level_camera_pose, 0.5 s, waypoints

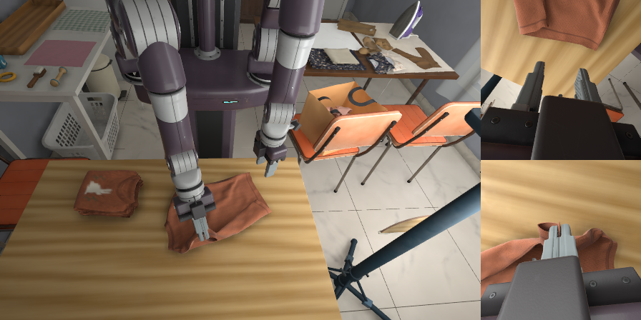R -52 651 263, 23 85 -47, -90 1 -43, 3. L 123 605 465, 0 100 -1, -43 1 90, 43. Base. Camera 1528, 6 78 63, 100 -8 0
R487663316523585453410501457003 L531651366500600499457501590043 B500500500

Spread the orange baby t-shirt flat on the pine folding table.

R483667324527579445410501457000
